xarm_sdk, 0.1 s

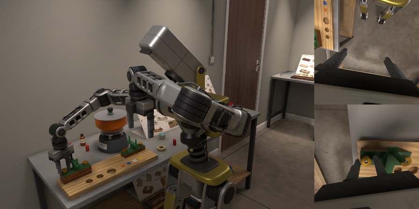R 444 -460 98, 0 0 -100, -97 -25 0, 39. L 276 -38 392, 0 0 -100, 0 100 0, 110. Base. Camera 790 663 773, -62 -72 -31, -75 66 -3
right.set_servo_cartesian([443.8, -459.9, 97.8, 179.9, 0.0, -75.4])
right.set_gripper_position(302)
left.set_servo_cartesian([276.2, -37.7, 392.4, -179.9, 0.0, -179.9])
left.set_gripper_position(850)
base.move(0.0, 0.0, 0.0)

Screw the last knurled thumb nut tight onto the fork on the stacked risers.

right.set_servo_cartesian([443.9, -459.6, 97.5, 179.9, 0.1, -60.7])
left.set_servo_cartesian([276.3, -37.5, 392.3, -179.8, 0.0, -179.9])
base.move(-0.2, 0.0, 0.0)
